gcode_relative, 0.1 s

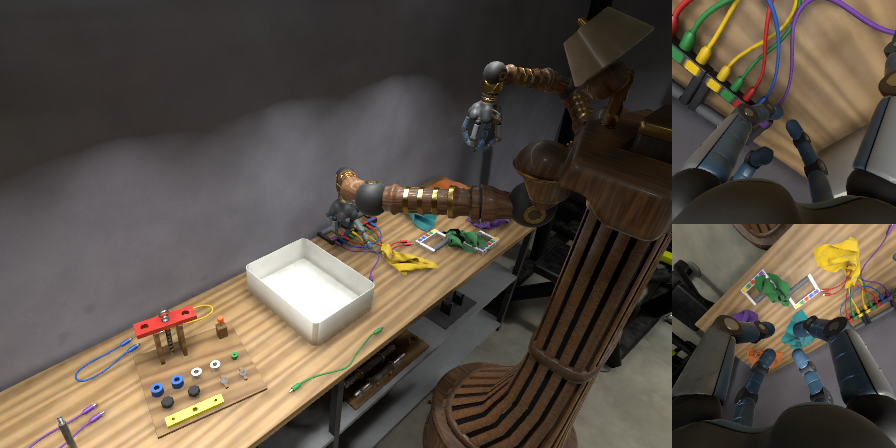R 506 -213 486, 1 0 -100, 99 14 1, 44, tips 0 -32 178, 31 0 179, 0 31 178, -32 0 179. L 805 206 84, 1 -6 -100, -100 -1 -1, 163, tips 0 148 155, 15 0 179, 0 -34 132, -17 0 179. Base. Camera -288 1387 1170, 58 -60 -54, -69 -72 5

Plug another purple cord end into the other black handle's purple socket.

T1 G91 G1 X0.0 Y0.0 Z0.0 A0.0 B0.0 C0.0 S43.6
T2 G91 G1 X0.1 Y-0.7 Z1.0 A0.0 B0.0 C0.0 S163.1
